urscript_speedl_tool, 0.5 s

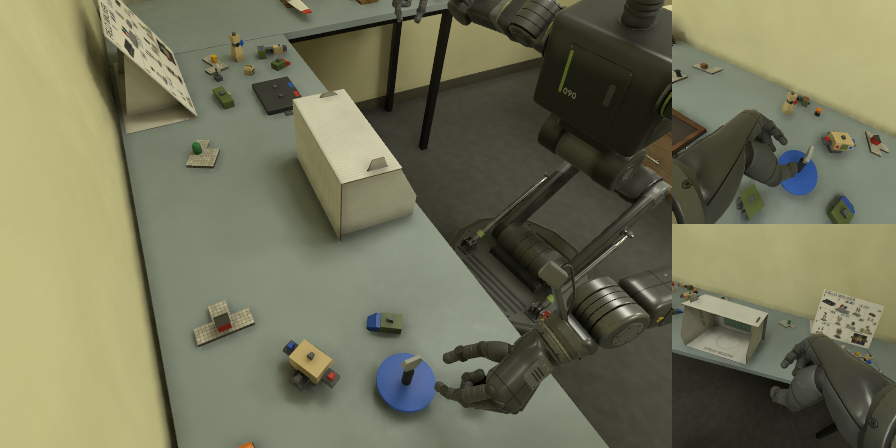R 182 461 1110, -3 89 -45, -94 -18 -28, 19, tips 15 23 125, 15 71 126, 6 43 74, -10 40 66, -21 39 60. L 160 605 257, -70 64 31, 40 0 91, 18, tips 15 -24 125, 15 -69 125, 6 -44 74, -10 -40 66, -21 -39 59. Base. Camera 714, 0 74 67, 100 0 0

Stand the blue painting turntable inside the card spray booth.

speedl(in_tool([0.000, 0.001, 0.000, 0.00, 0.00, 0.00]), a=5) # right
rq_move(204) # right
set_thumb([0.000, 0.000, 0.000]) # right
set_index([0.000, 0.000, 0.000]) # right
set_middle([0.000, 0.000, 0.000]) # right
set_ring([0.000, 0.000, 0.000]) # right
set_little([0.000, 0.000, 0.000]) # right
speedl(in_tool([-0.043, 0.006, 0.093, 0.00, 0.00, 0.00]), a=5) # left
rq_move(208) # left
set_thumb([0.000, 0.000, 0.000]) # left
set_index([0.000, 0.000, 0.000]) # left
set_middle([0.000, 0.000, 0.000]) # left
set_ring([0.000, 0.000, 0.000]) # left
set_little([0.000, 0.000, 0.000]) # left
set_base([0.000, 0.000, 0.000])
